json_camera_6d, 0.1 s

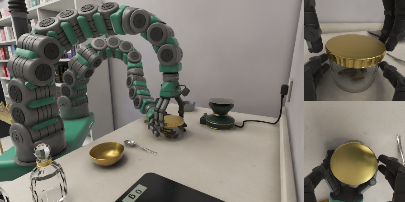R 74 69 694, 4 97 25, -74 19 -64, 102, tips 0 -62 145, 12 58 147, -12 58 147. L 73 114 713, 47 44 -77, -88 14 -45, 105, tips 0 62 145, 12 -61 147, -12 -61 148. Camera 317, -3 -97 -25
{"right": {"position": [0.074, 0.069, 0.694], "rotation": [0.669, 0.164, -0.724, -0.742, 0.194, -0.642], "gripper": 0.102, "thumb": [0.000, -0.062, 0.145], "index": [0.012, 0.058, 0.147], "middle": [-0.012, 0.058, 0.147]}, "left": {"position": [0.073, 0.114, 0.713], "rotation": [0.086, -0.887, -0.453, -0.881, 0.145, -0.451], "gripper": 0.105, "thumb": [0.000, 0.062, 0.145], "index": [0.012, -0.061, 0.147], "middle": [-0.012, -0.061, 0.148]}}

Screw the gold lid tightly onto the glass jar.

{"right": {"position": [0.074, 0.069, 0.694], "rotation": [0.670, 0.164, -0.724, -0.742, 0.194, -0.642], "gripper": 0.115, "thumb": [0.000, -0.068, 0.145], "index": [0.012, 0.065, 0.147], "middle": [-0.012, 0.065, 0.147]}, "left": {"position": [0.073, 0.114, 0.713], "rotation": [0.086, -0.887, -0.453, -0.880, 0.145, -0.451], "gripper": 0.116, "thumb": [0.000, 0.067, 0.145], "index": [0.012, -0.065, 0.146], "middle": [-0.012, -0.066, 0.147]}}
